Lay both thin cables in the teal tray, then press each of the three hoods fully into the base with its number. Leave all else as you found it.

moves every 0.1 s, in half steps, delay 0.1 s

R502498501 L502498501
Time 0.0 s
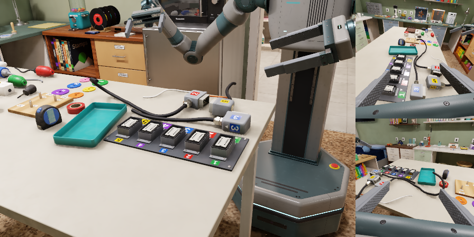C526 R462556569493530405402514511128e519600654 L551551437415536539532476592128e684560432

R506500496502496501500
R511506490503490504500
R519516478507480508500
R526526468511470510480
R533532458515462514500
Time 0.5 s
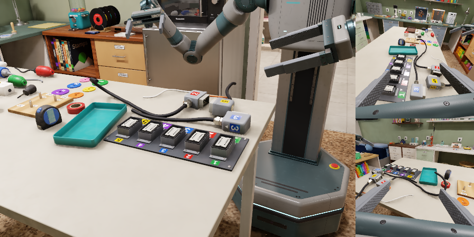C526 R463558567498532405401511505127e517598654 L551551437415536539532476592128e684560432

R538538454517456515460 L504498500
R540540453516454517460
R542540454517454515460
R540540453519454516466
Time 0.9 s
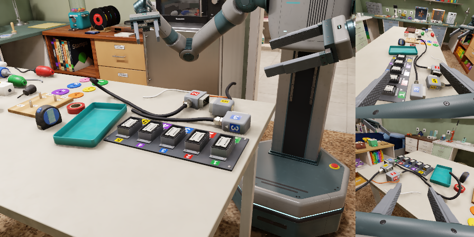C526 R469564560517540410402504483053e510594652 L552551437415536539532476592128e684559432

R540540455519452516500
R539542456518452518500
R539542456518452518500 L502498501
R539542456516454517500
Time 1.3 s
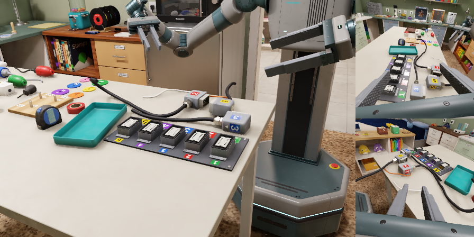C526 R475571552536551422410498457034e501586649 L552551437415536539532476592128e684559432

R536542457518454518500
R536542457518454518500
R535540459518454518500
R535540459517454515500
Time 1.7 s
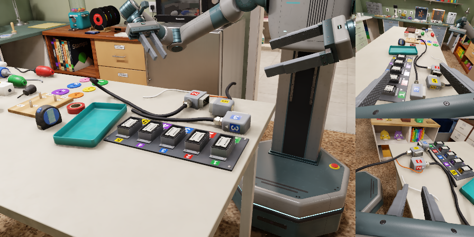C526 R481578545549562439424496435034e492577644 L551551437415536539532476592128e684559432

R532540460517454515500
R532540460517454515500
R530538461516456517500e448456424
R527534466515460516500e457464428
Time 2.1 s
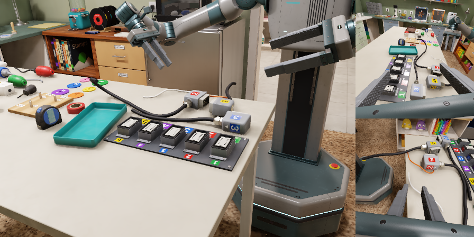C526 R485584539556570457441497419034e485570637 L551551437415536539532476592128e684559432

R521526475512468512500e469474441
R514516485507480508500e481486457
Re490494475
hold
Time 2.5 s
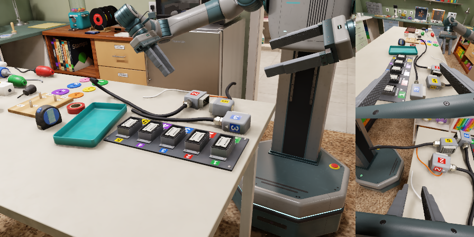C526 R489589534558577474459500409034e479565627 L551551437415536539532476592128e684559432

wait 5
R504496502
hold
hold
hold
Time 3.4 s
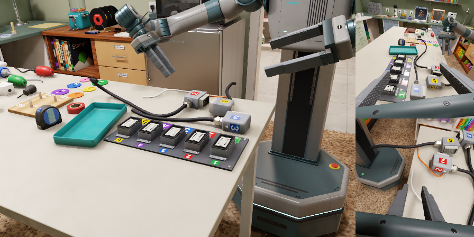C526 R489590534558578474459500409034e479564627 L551551437415536539532476592128e684559432

R510510498
R516524494
R525544490
R528558487500498500500
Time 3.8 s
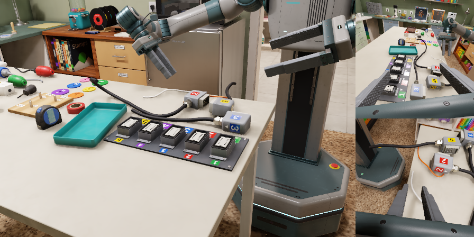C526 R491593533558578474459500409034e479566627 L551551437415536539532476592128e684559432

R530562488
R527560491
R519546493
R512532497
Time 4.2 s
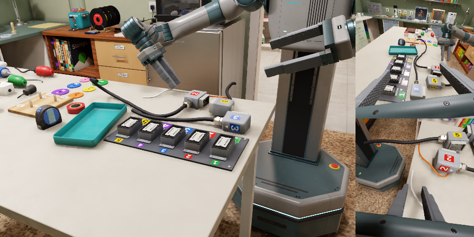C526 R495603531558577475460500408034e481571627 L551551437415536539532476592128e684559432

hold
hold
R504500500
hold
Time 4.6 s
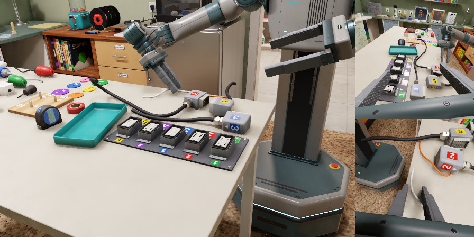C526 R495605531558577475460500408034e482572627 L551551437415536539532476592128e684559432

R504498502500500500466
R502498501
hold
hold
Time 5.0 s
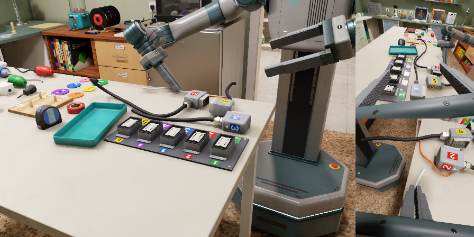C526 R495605531558577475460500408005e482572627 L551551437415536539532476592128e684559432

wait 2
R502482501
R502462501
R502426501
R501398498499502502500
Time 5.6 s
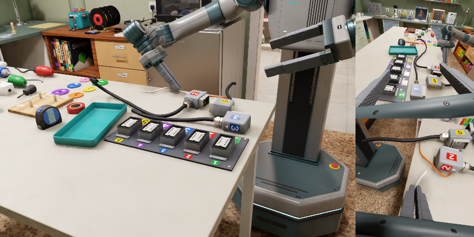C526 R495602531558577475460500408005e481570626 L551551437415536539532476592128e684559432

R493382488499508502500
R482384473498518499500
R466398450496530498500
R450416434496540498500
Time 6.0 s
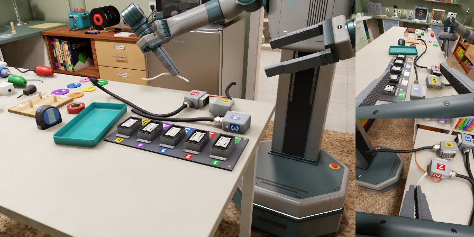C526 R493585529556578471455500411005e477564623 L552551437415536539532476592128e684559432

R442434421495548497500
R435448418494552499500
R434460415494554499500
R433470417493554501500
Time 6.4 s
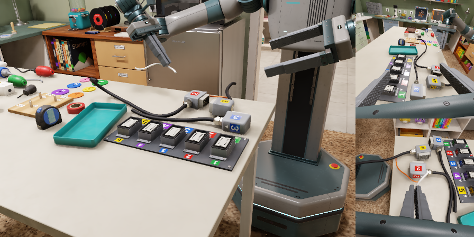C526 R484574516548576457434499425005e475562617 L551551437415536539532476592128e684559432

R433480417493554501500e498510463
R431486418493554501500e499514462
R431490418494554499500
R429492417494554499500
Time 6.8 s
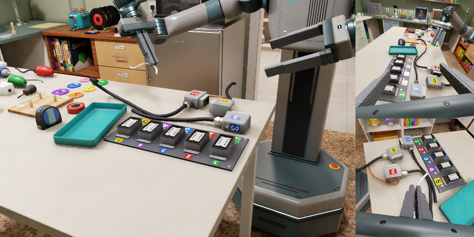C526 R473571503534575443415497447005e475563611 L551551437415536539532476592128e684559432

R430492420494554499500
R430494420493554501500
R429496421493554501500
R429498421493554501500
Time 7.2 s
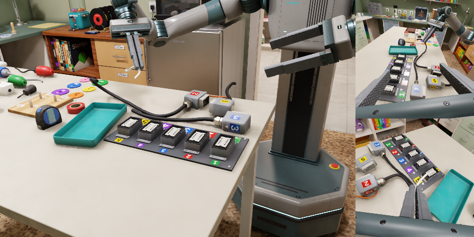C526 R462571490516573433404497473005e475565604 L551551437415536539532476592128e684559432

R428500423493554501500
R428500423493556501500
R430504424495556502500
R429508426496554500500e513520418
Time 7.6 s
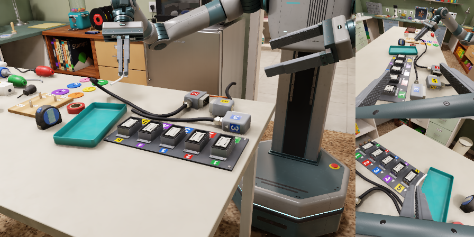C526 R450571478496570429400498503005e475566594 L551551437415536539532476592128e684559432

R429516426496554500500
R429528426494554499500
R430540429495554502500
R433546432495552502500
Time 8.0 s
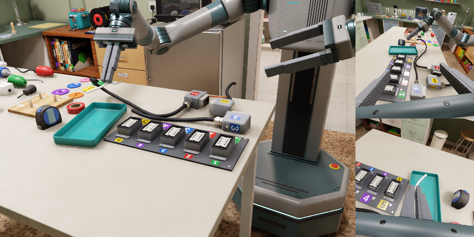C526 R439574465477569431405499531005e478569581 L552551437415536539532476592128e684559432

R444544442495546502500
R455536456496536503500
R473522474496524503500
R486510487499512502500
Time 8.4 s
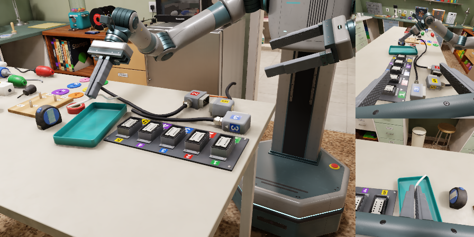C526 R430581456461567437415500553004e481572571 L552551437415536539532476592128e684559432

hold
hold
hold
hold
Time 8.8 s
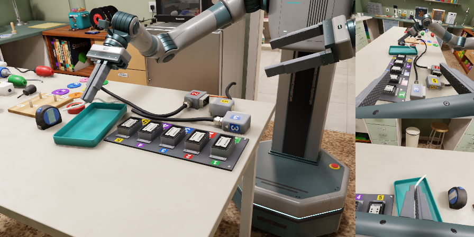C526 R428582455459567438417500556004e482572570 L552551437415536539532476592128e684559432

hold
hold
R502512501
R500532500
R499560497
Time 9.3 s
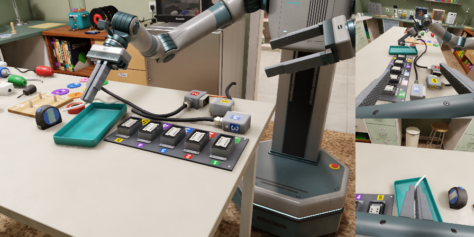C526 R428583455459567439417500556004e482573570 L552551437415536539532476592128e684559432

R497580496
R497590496
R497586496
R499566497
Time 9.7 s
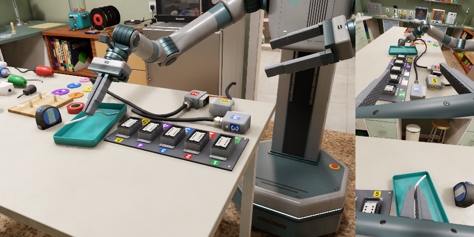C526 R428595454459567438417500556004e484578571 L552551437415536539532476592128e684559432

R499544497
R500522500
R502510501500500500517
hold
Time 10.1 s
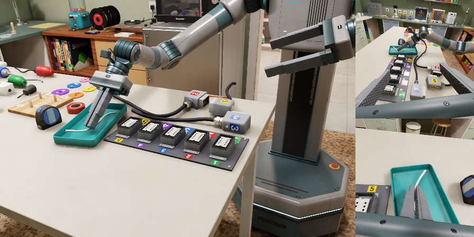C526 R427603454459567439417500556004e486581572 L552551437415536539532476592128e684559432

R502498501
hold
hold
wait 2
R503480504
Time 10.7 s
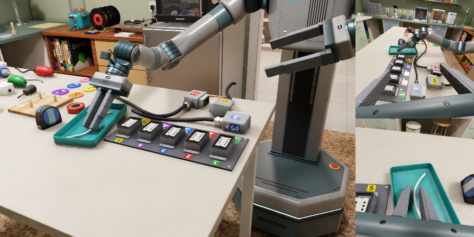C526 R427603454459567439417500556021e486581572 L552551437415536539532476592128e684559432

R507460508
R515430514500498500500
R526410524500492500500
R548406534502480501500
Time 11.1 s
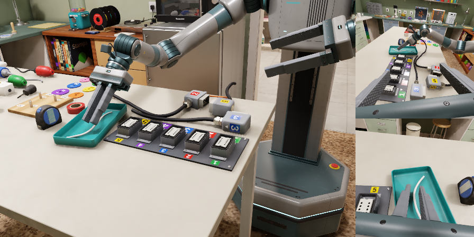C526 R429595455459567438416500555021e484578573 L552551437415536539532476592128e684559432

R567414545504470502500
R587434555504460502500e479482563
R598450560506452501506e481486571
R606466562506448501500
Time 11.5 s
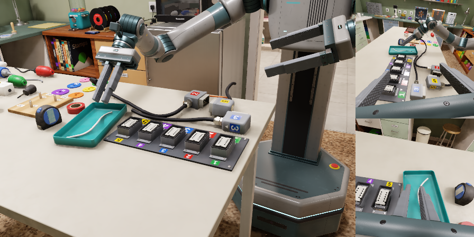C526 R441583463470568433408498539024e480574583 L552551437415536539533476592128e684559432

R609476564506446501509
R610486566506444501500
R609490568507444499500
R609494568507444499500
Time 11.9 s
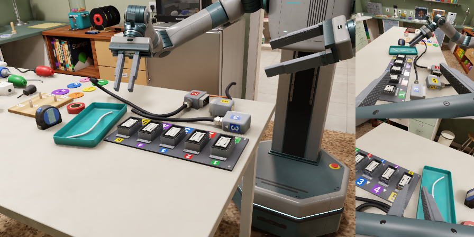C526 R457580473490570429401496510033e477572595 L552551437415536539532476592128e684559432

R611496569507446499500
R611500569507446499500
R610502571505444498500
R610502571505444498500
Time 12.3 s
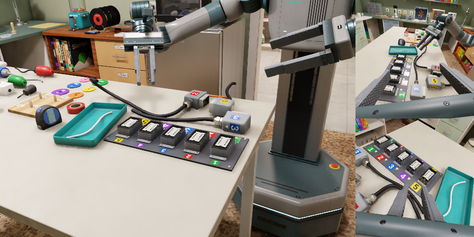C526 R474580484510573432402496481033e477569605 L552551437415536539533476592128e684559432

R609502573504444500500
R609502573506446501500e501496529
R608504574506446501500
R608508574507446499500
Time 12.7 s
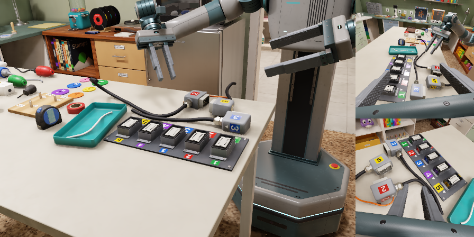C526 R491581495528574440411496454033e477568612 L552551437415536539532476592128e684560432

R607510574507444499500
R606518575507444499500
R606524575506446501500
R604532574506448501500
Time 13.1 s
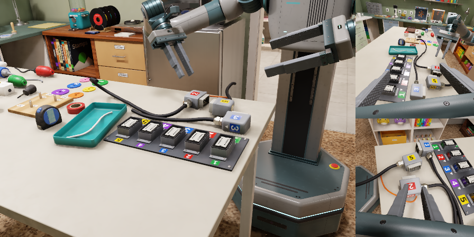C526 R507583507544577453429497430033e477568616 L552551437415536539532476592128e684560432

R597536571506450501500
R579534558505458498500
R559526544505468498500
R536516526
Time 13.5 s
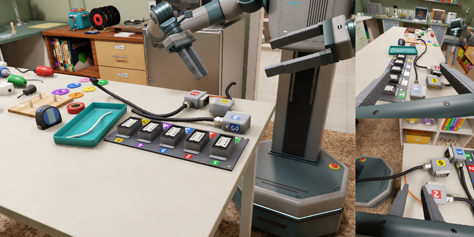C526 R519588516552578465446499416033e478569617 L552551437415536539532476592128e684560432

hold
R508502506500496500500
hold
hold
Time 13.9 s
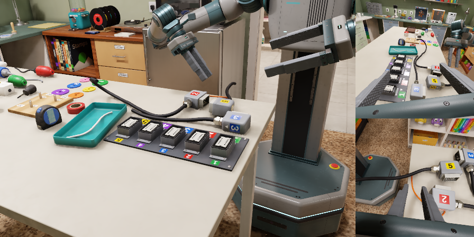C526 R522590518555578469451500413033e478570617 L552551437415536539532476592128e684560432

hold
R505510498
R510524494
R516544490
R520558485
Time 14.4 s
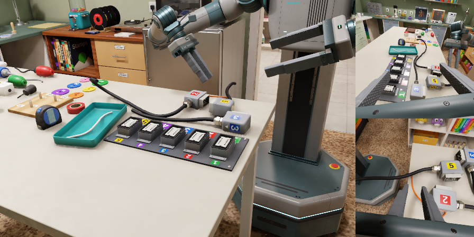C526 R523593517555578469451500413033e479572617 L552551437415536539532476592128e684560432

R520564485
R519560487500500500503
R515546492
R509530495
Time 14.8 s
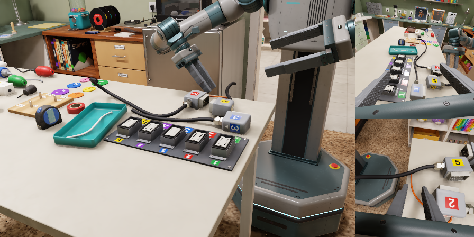C526 R526603515555578470451500413036e482577616 L552551437415536539532476592128e684560432

R505516498
hold
hold
hold
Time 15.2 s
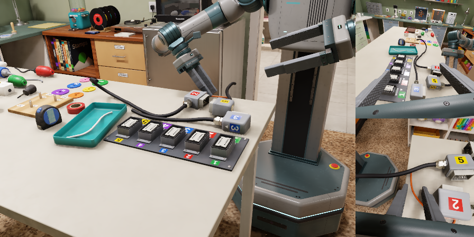C526 R527605515555578470451500413036e482578616 L552551437415536539532476592128e684560432

R502498501500500500464
hold
hold
hold
hold
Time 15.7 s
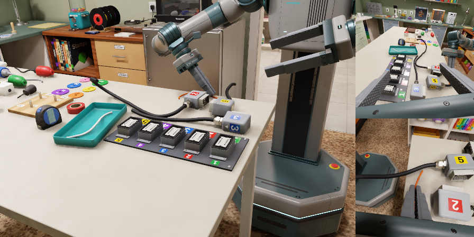C526 R527605515555578470451501413003e482578616 L552551437415536539532476592128e684560432

hold
hold
R502488501
R502474501
R502446501
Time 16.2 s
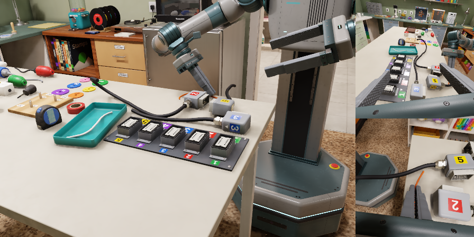C526 R527604515555578470451500413003e482578616 L552551437415536539532476592128e684560432

R500420500499502502500
R489398495499506502500
R478386485498512499500
R457390470498522499500
